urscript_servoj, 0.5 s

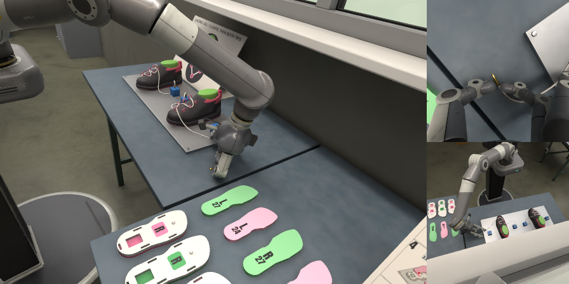R joints 59 69 19 55 -40 86 -114, 487 -497 5, -13 22 -97, 70 71 7, 8, tips 0 -17 157, 30 124 157, 0 15 160, -30 125 157. Torso joints 754. Base. Camera 50 -923 532, 56 59 -58, 76 -64 9
servoj([1.0298, 1.1990, 0.3253, 0.9674, -0.7062, 1.5042, -1.9855])
rq_move(242)
set_thumb([0.000, -0.017, 0.157])
set_index([0.030, 0.124, 0.157])
set_middle([0.000, 0.015, 0.160])
set_ring([-0.030, 0.125, 0.157])
set_torso([0.754])
set_base([0.000, 0.000, 0.0000])

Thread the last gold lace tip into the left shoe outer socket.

servoj([1.0293, 1.2026, 0.3258, 0.9651, -0.7052, 1.5050, -1.9865])
rq_move(255)
set_thumb([0.000, -0.012, 0.158])
set_index([0.030, 0.124, 0.158])
set_middle([0.000, 0.007, 0.160])
set_ring([-0.030, 0.124, 0.157])
